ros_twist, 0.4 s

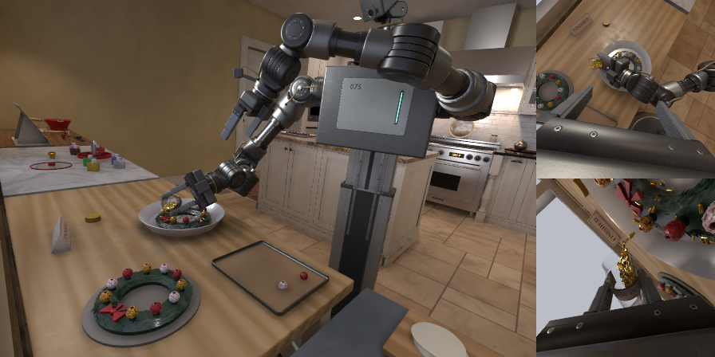R 576 -428 105, 86 -38 -34, -6 58 -81, 41. L 460 -288 314, 4 -53 -85, -100 -6 -1, 110. Camera 1078 146 389, -85 -46 -25, -49 87 9

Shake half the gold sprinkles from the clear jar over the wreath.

right_twist: {linear: {x: -0.023, y: -0.122, z: 0.001}, angular: {x: 0.02, y: 0.01, z: -0.01}}
right_gripper: {position: 0.031}
left_twist: {linear: {x: 0.000, y: 0.000, z: 0.000}, angular: {x: 0.00, y: 0.00, z: 0.00}}
left_gripper: {position: 0.110}
